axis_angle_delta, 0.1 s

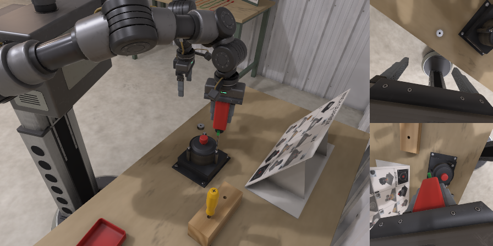R 611 -38 1094, 0 0 -100, -100 0 0, 42. L 432 198 1033, 0 0 -100, -1 -100 0, 110. Base. Camera 662 -694 1616, -19 74 -65, 97 26 2

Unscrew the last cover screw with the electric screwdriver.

right position: 0.2 -0.2 2.3; rotation: -0.01 0.01 1.00 1.0; gripper: 3.2
left position: 2.1 -3.4 -0.5; rotation: 0.00 0.00 -1.00 3.5
base: 0.0 0.0 0.0
